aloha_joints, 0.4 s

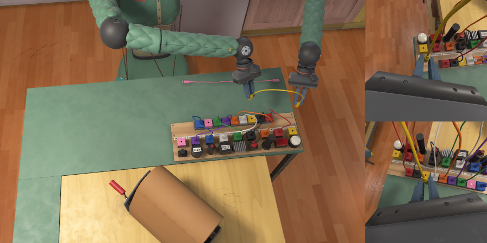R joints 111 -7 -102 86 72 -69 76, 753 400 174, 60 19 -78, 38 -92 7, 12. L joints 126 79 -122 102 89 -54 6, 805 601 168, 62 -13 -78, -28 -96 -7, 12. Torso joints 538. Base. Camera 1468 -4 1451, -43 7 -90, 11 99 2
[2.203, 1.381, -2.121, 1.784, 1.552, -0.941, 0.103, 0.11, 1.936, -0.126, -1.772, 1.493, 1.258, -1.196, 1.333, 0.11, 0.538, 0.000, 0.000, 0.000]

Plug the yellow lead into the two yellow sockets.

[2.094, 1.313, -2.156, 1.700, 1.530, -0.714, 0.190, 0.00, 1.865, -0.172, -1.837, 1.429, 1.106, -1.131, 1.479, 0.00, 0.539, 0.000, 0.000, 0.001]
